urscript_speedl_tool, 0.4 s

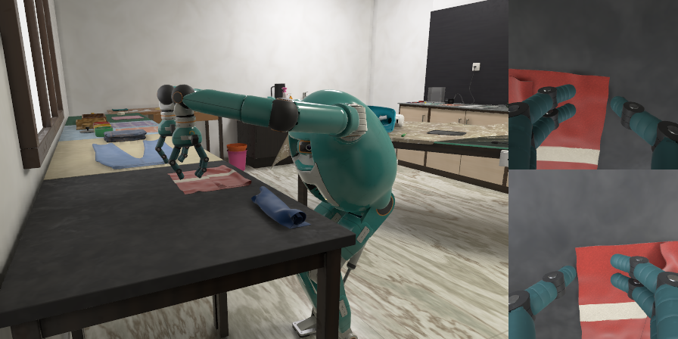R -308 287 1389, 2 100 2, 91 -2 42, 37, tips 0 -27 146, 12 26 146, -12 26 146. L -207 285 1146, 1 100 1, -90 1 -43, 37, tips 0 27 145, 12 -26 147, -12 -26 147. Base. Camera 1188, -1 24 97, 100 2 0

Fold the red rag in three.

speedl(in_tool([0.002, -0.018, -0.003, 0.01, 0.00, 0.00]), a=5) # right
rq_move(180) # right
set_thumb([0.000, 0.000, 0.000]) # right
set_index([0.000, 0.000, 0.000]) # right
set_middle([0.000, 0.000, 0.000]) # right
speedl(in_tool([0.000, 0.000, 0.000, 0.00, 0.00, 0.00]), a=5) # left
rq_move(180) # left
set_thumb([0.000, 0.000, 0.000]) # left
set_index([0.000, 0.000, 0.000]) # left
set_middle([0.000, 0.000, 0.000]) # left
set_base([0.000, 0.000, 0.000])
